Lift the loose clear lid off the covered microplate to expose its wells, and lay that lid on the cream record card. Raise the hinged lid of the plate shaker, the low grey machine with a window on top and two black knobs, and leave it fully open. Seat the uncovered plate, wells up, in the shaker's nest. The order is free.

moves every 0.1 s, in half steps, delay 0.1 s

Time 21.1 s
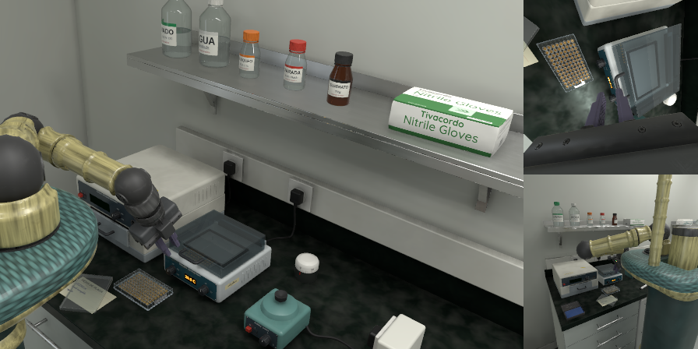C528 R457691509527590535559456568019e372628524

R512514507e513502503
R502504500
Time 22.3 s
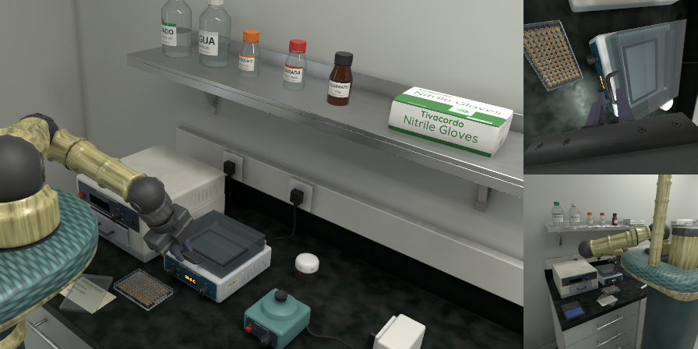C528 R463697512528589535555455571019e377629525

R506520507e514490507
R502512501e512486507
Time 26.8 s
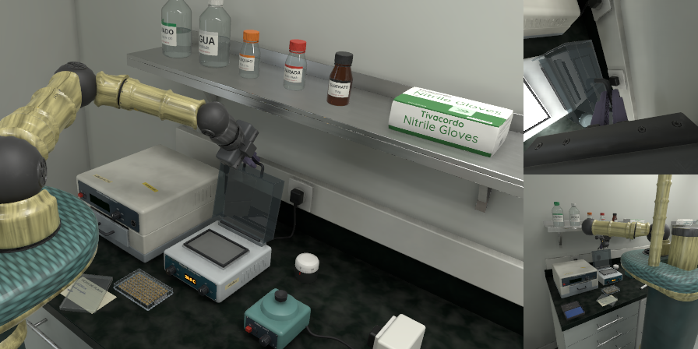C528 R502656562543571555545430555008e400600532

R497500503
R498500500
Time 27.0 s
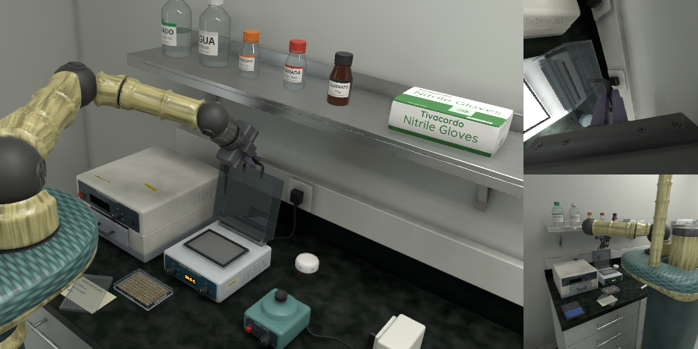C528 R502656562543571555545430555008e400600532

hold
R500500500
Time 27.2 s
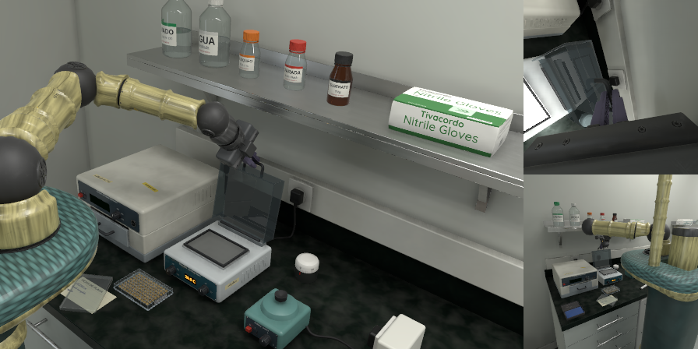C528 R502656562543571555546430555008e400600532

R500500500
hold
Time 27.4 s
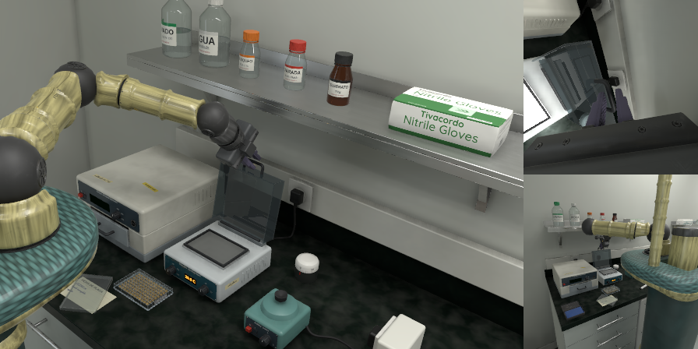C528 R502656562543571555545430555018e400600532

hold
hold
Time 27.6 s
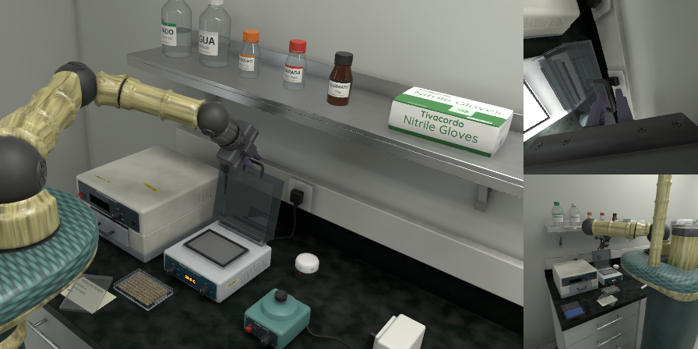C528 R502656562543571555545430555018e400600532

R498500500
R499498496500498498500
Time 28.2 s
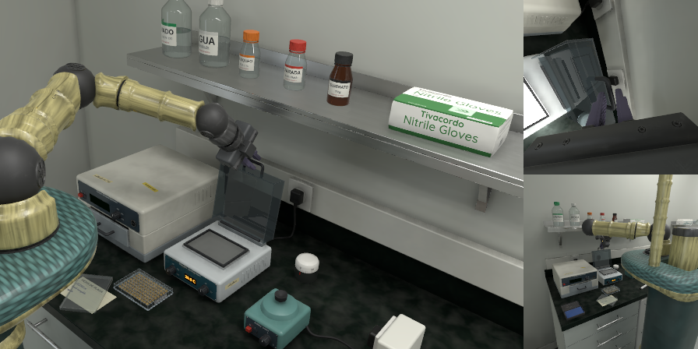C528 R502656561544570556543429556018e399601532

hold
R493488489
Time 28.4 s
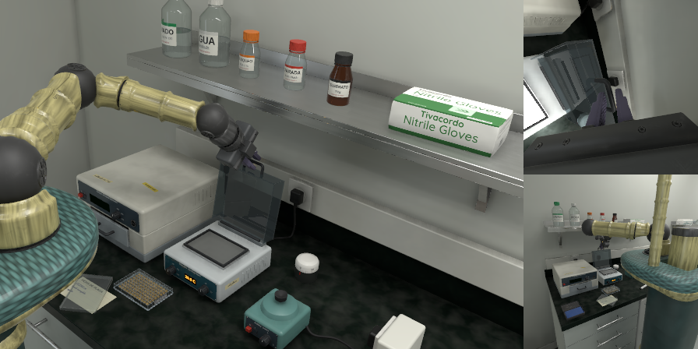C528 R502656562544571556543429556018e399601532

R486474477
R466478463497500503500e470480497
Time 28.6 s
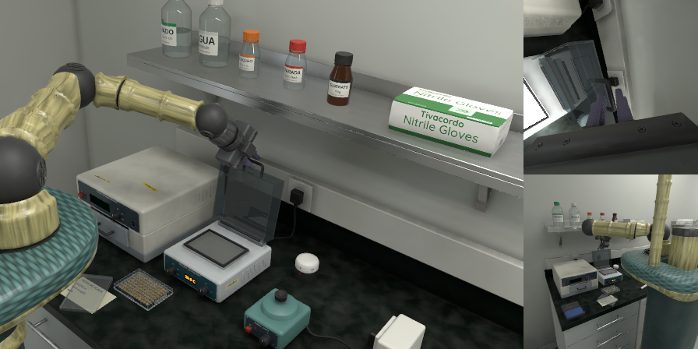C528 R501655560544570556543429556018e398599532

R444498448489500507500e453484495
R433522441484502508500e451494494
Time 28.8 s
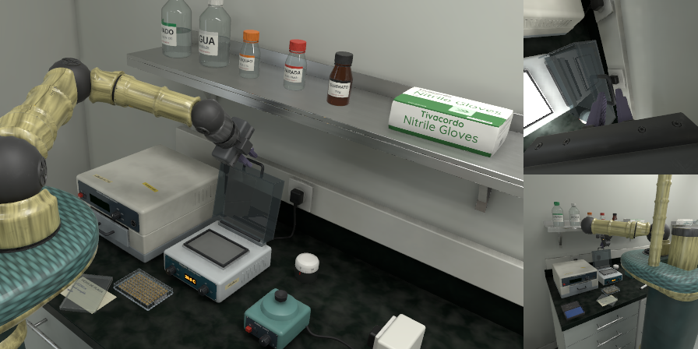C528 R497653556543572554544431557018e393597531

R427546442480502511500e453508493
R428560444479500514500e453510493
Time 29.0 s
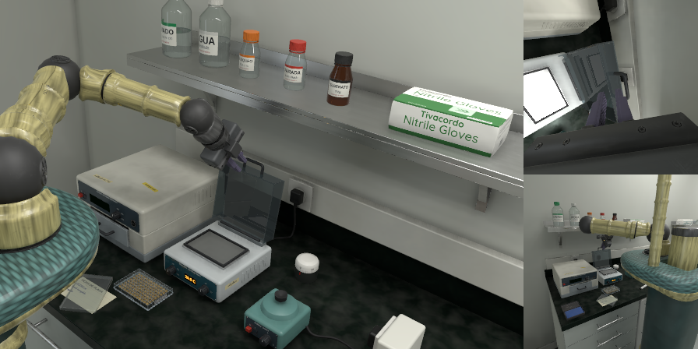C528 R491655551541576551546435560018e390597531

R429564448475500517500e457514492
R431562447473500517500
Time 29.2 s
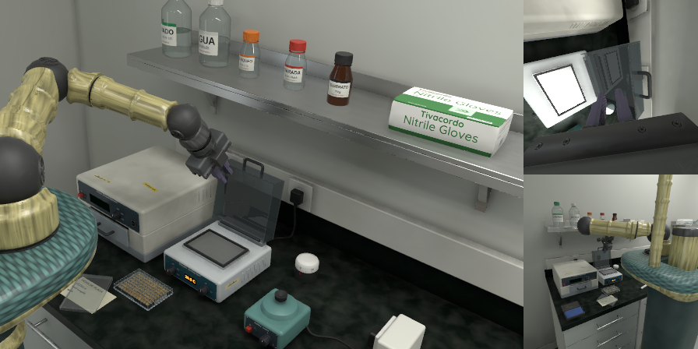C528 R480664543536583543550444567018e382599530

R430562444473502515500
R428564444473502515500e465516490
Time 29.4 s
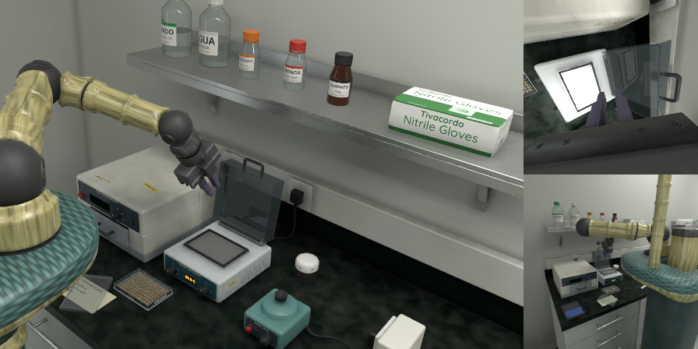C528 R475669539532588536552452570018e380600529

R427564446473500517500e465520490
R429564448473500517500e465524490
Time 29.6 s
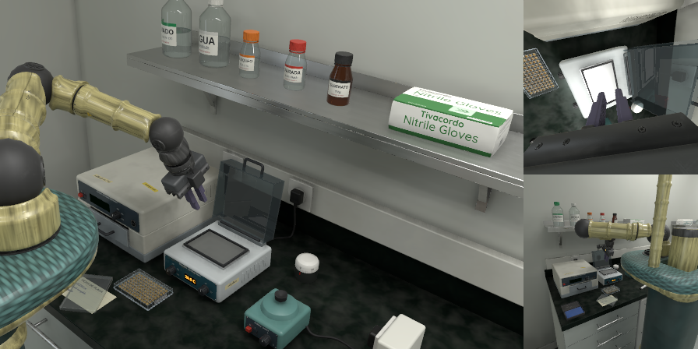C528 R467676533527593527555462574018e376602528

R428564446473500517500e464530489
R429564448475500515500
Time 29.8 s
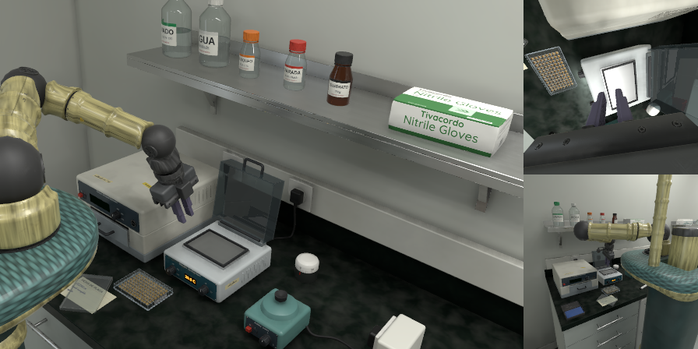C528 R459683527521596517557474578018e372604527

R429566448477500514500
R434566451481500513500e472530487
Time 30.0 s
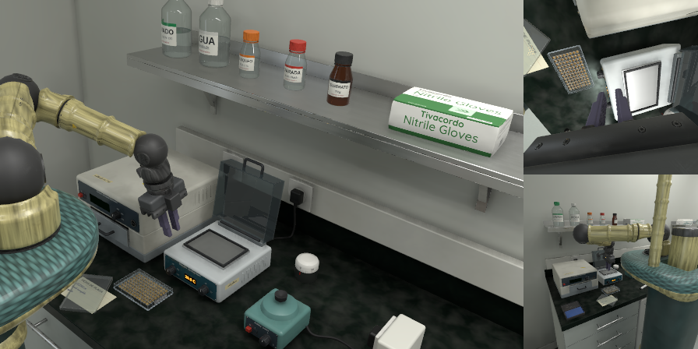C528 R451690521515598508558484580018e368608525

R439566454482502511500e471536485
R453554460487502507500e480536487
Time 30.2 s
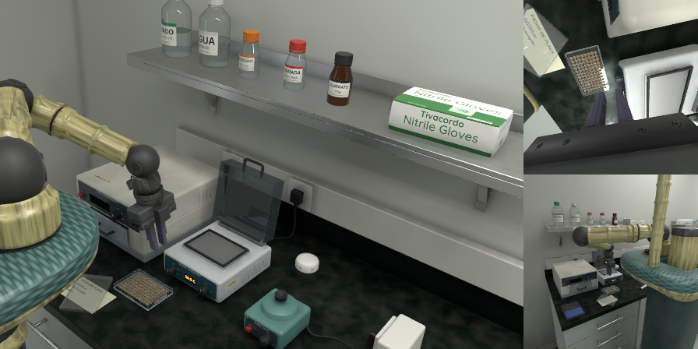C528 R444697516510599500559494581018e365611524

R469540477e485528489
R485522491e490516492
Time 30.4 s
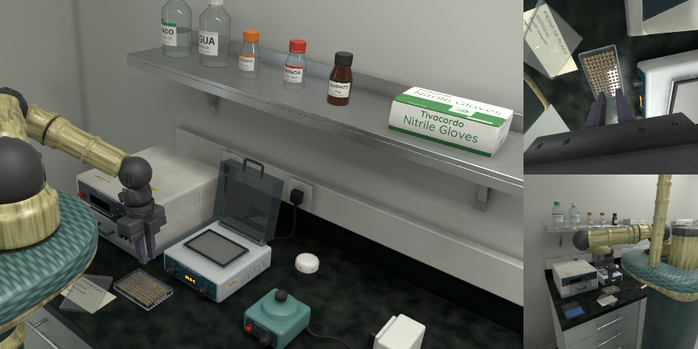C528 R438704511508600495560499580018e362615522

R493510498
hold
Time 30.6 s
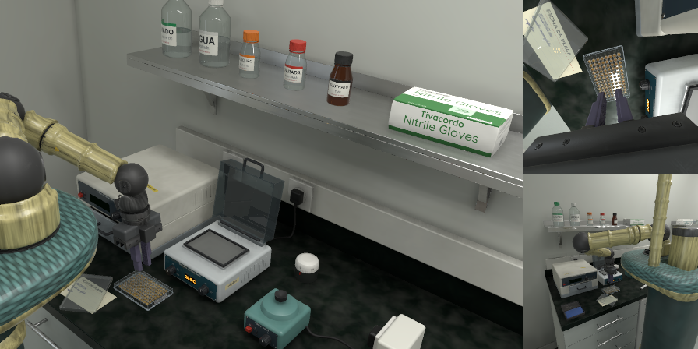C528 R436707510507600495560500580018e360617521

R500500500
hold
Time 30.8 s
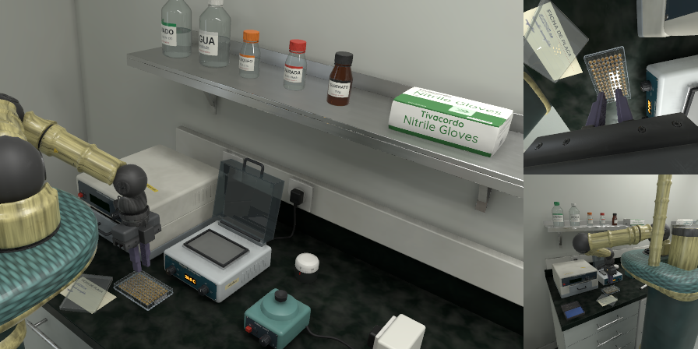C528 R436707510507600495560500580018e360617521

hold
hold
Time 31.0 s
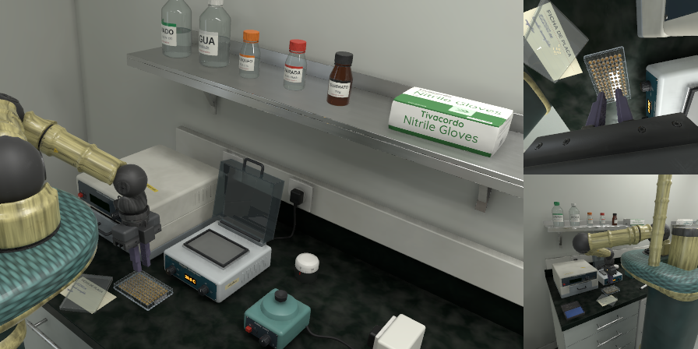C528 R436707510507600495560500580018e361617521

R500502498500500500540
R501512498500500500540
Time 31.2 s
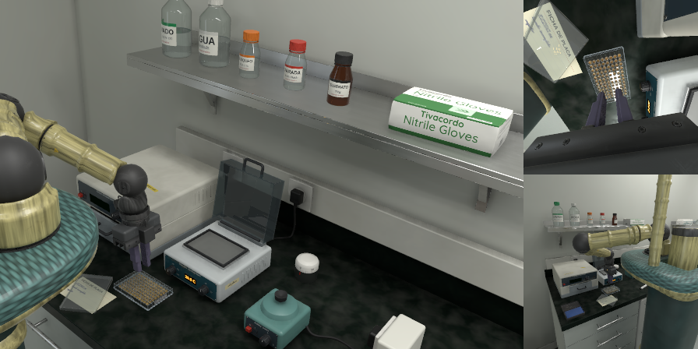C528 R436707510507600495560500580018e361617521

R502522500500500500540
R500528500500500500540
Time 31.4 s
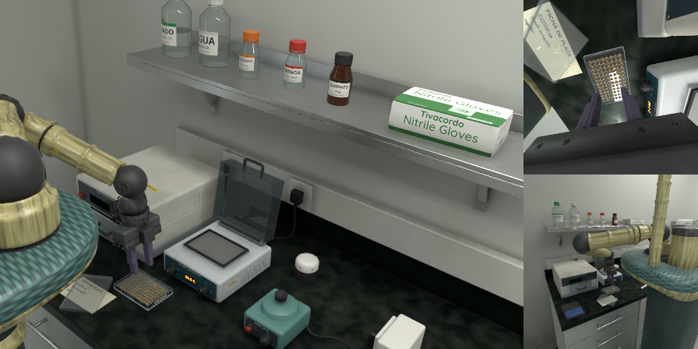C528 R436708510507600495560500580047e361618521

R500530500500500500533
R497530497e503528495
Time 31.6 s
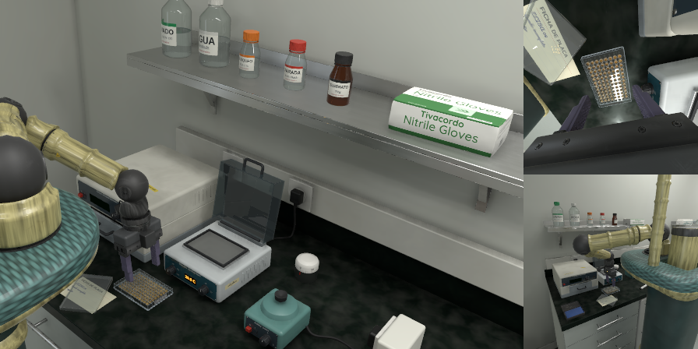C528 R436711511507600495560500580085e361620521

R500530500e503528495
R502530501e505524497
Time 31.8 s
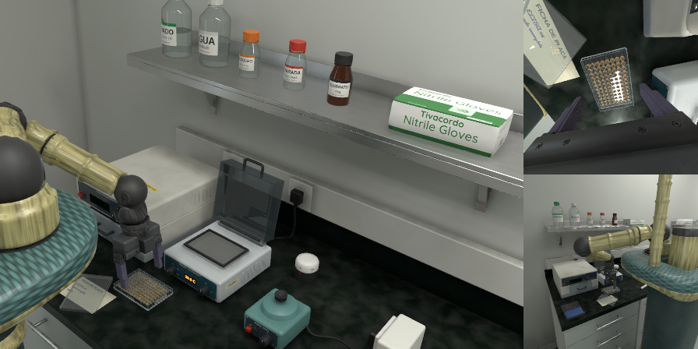C528 R436715510507600494560500580098e361623521

R502530500e505524497
R500526500
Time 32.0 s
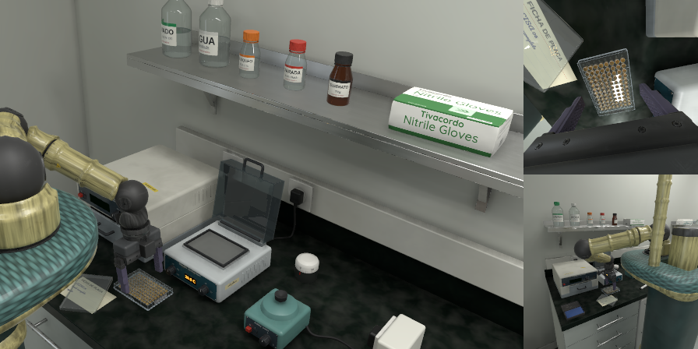C528 R436718510507600494560500580098e362626520

R502520500
R500510500
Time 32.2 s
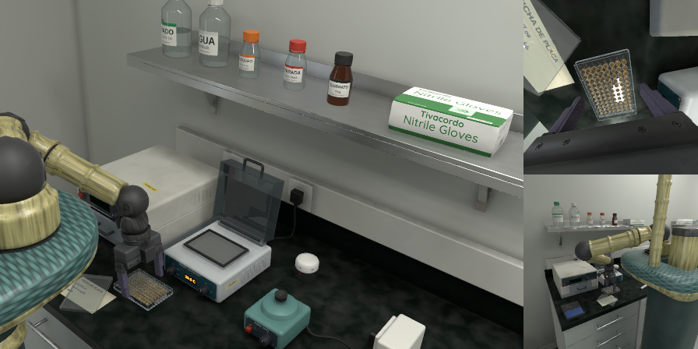C528 R436721510507600494560500580098e362628520

hold
R498500499
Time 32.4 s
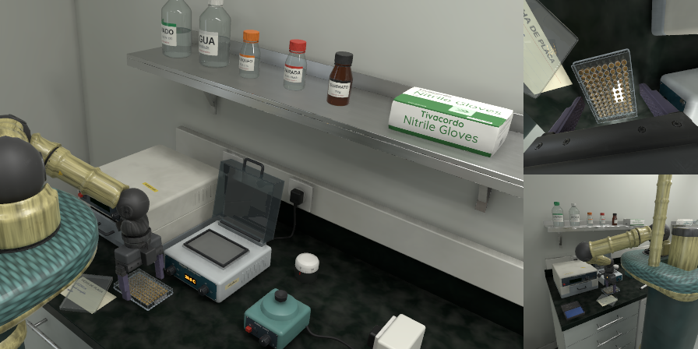C528 R436723510507600494560500580098e363629520

hold
R500500500500500500478
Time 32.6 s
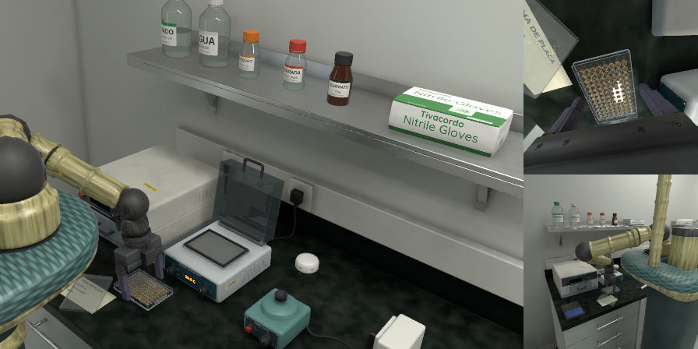C528 R436723510507600495560500580098e363629520

hold
hold
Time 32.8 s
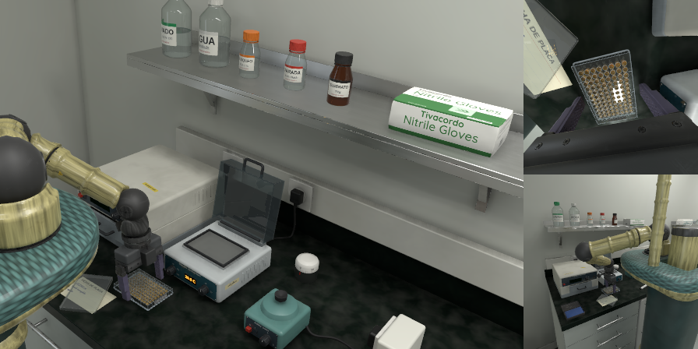C528 R437723510507600494560500580098e363629520

hold
hold
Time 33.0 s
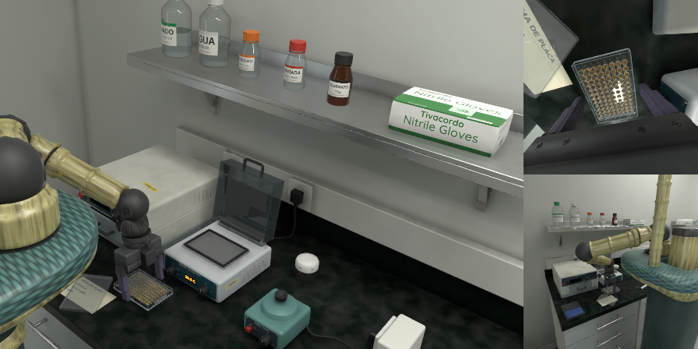C528 R436723510507600495560500580098e363629520

hold
hold
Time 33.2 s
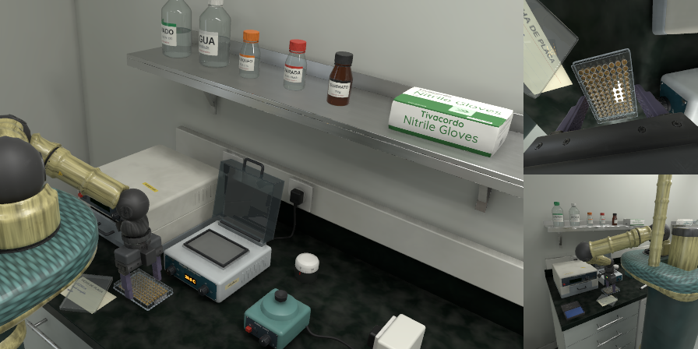C528 R436723510507600494560500580082e363629520

hold
R498498500500498500494
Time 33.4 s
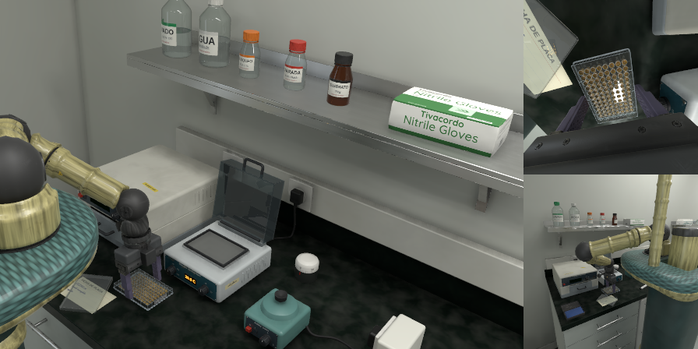C528 R436723510507600495560500580082e363629520

hold
hold
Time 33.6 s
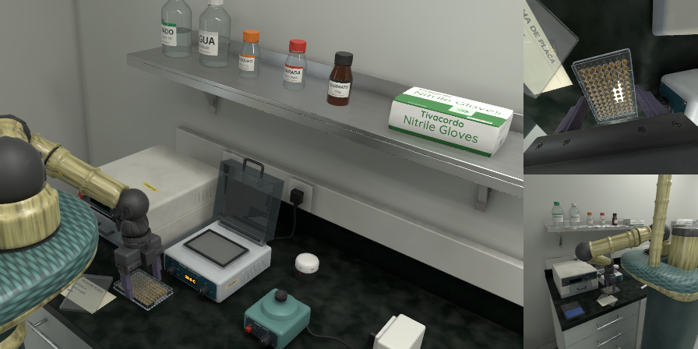C528 R436723510507600495559500581082e362629520

R502500500
hold
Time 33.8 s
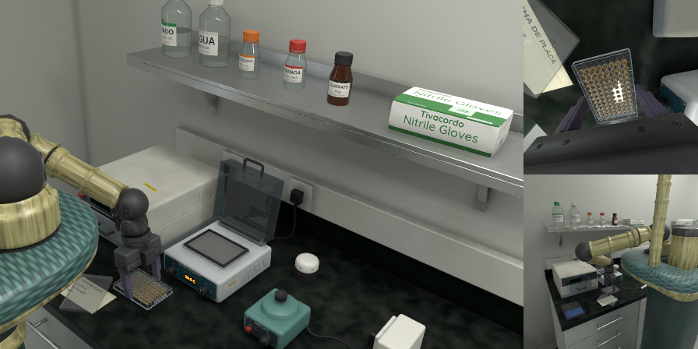C528 R436723510507600495559500581082e363629520

R497496497
R497482497
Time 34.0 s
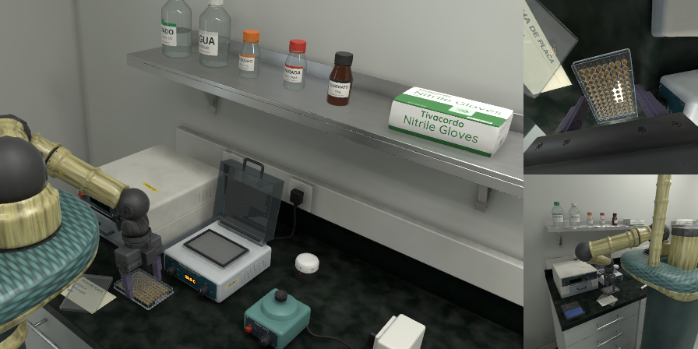C528 R436723511507600495559500581082e363629520

R500466498
R501442496e495462505
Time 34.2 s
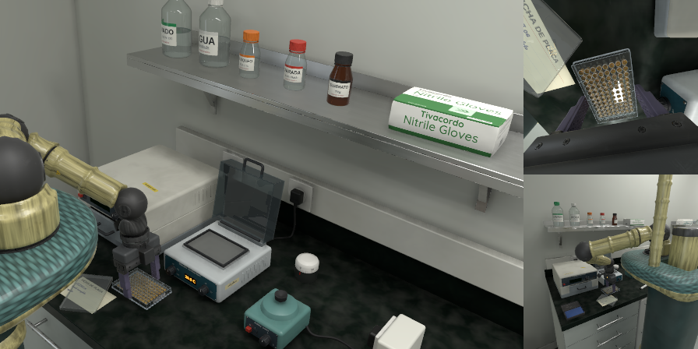C528 R436720510507600495559500581082e362626520

R500422494500502500500e491452504
R508410500e501438510
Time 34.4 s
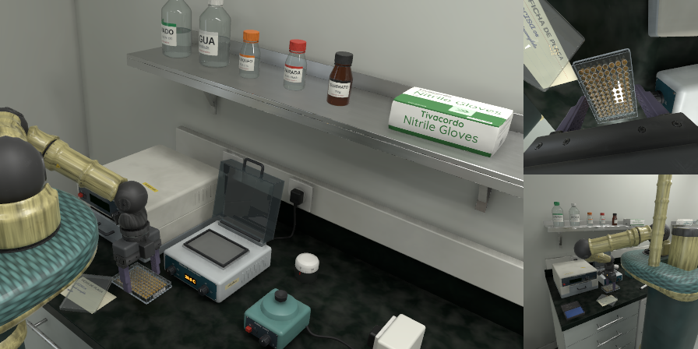C528 R436715510507600495559500581082e361624520

R525410508e517434516
R546420519498502500500e541442523
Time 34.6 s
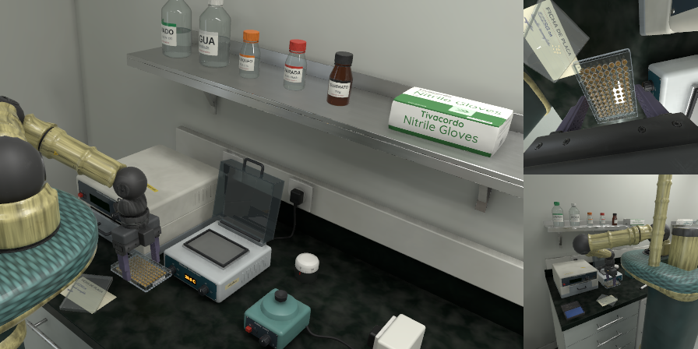C528 R437703510507600495560500580082e362613523

R563436529e554456525
R575458537500502500500e567474526
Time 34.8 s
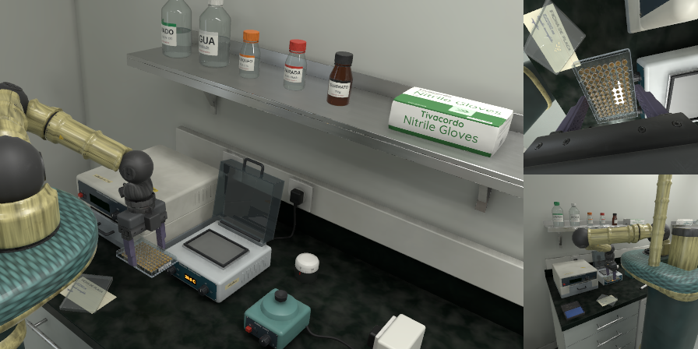C528 R441696512507600495560500580082e365610524

R583474543e579488525
R586490546e582500522
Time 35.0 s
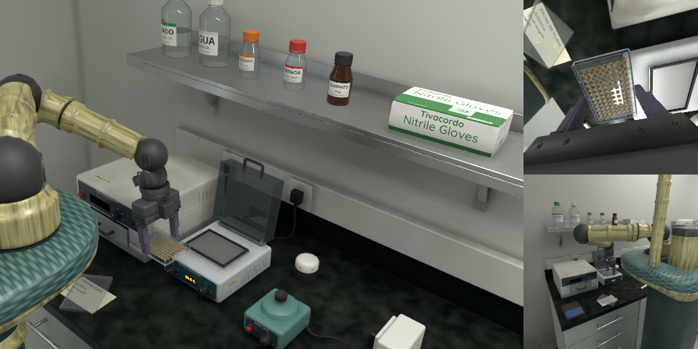C528 R450691516507600494561500579082e372607527

R588498544500502500500e583512518
R588502544e584516514
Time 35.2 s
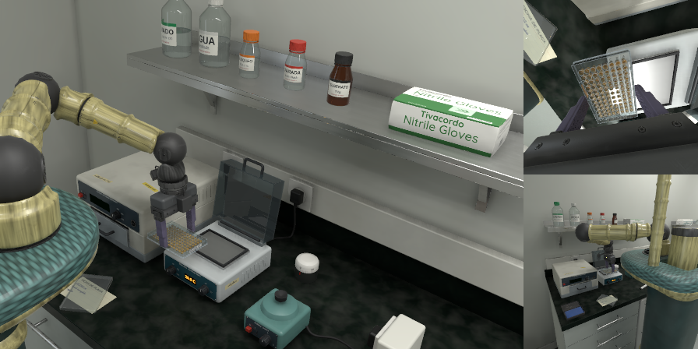C528 R459690521506600494561501579082e381607529

R584510547e579516509
R570524540e565524504
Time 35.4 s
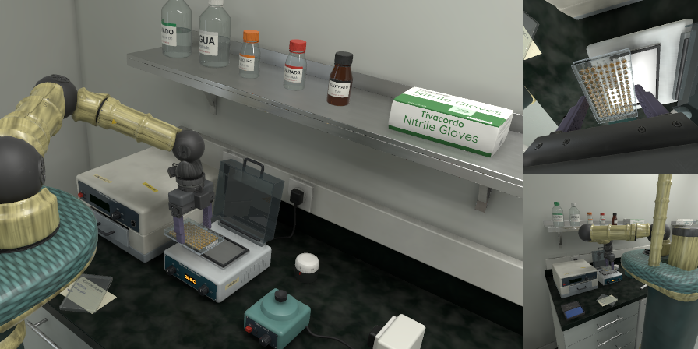C528 R469690525506600494562501578082e391608531

R551530528
R526530514
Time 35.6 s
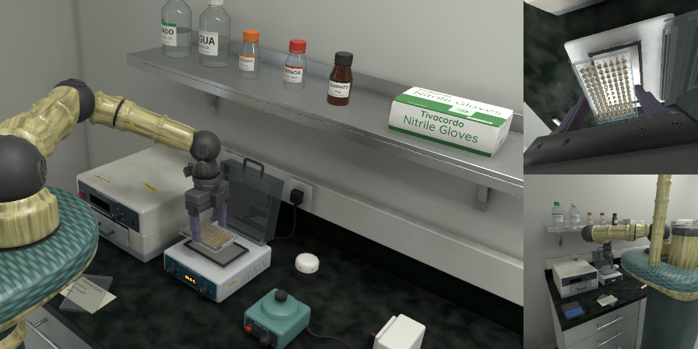C528 R479694531506600494562501579082e401612532

R507526504
R498516500
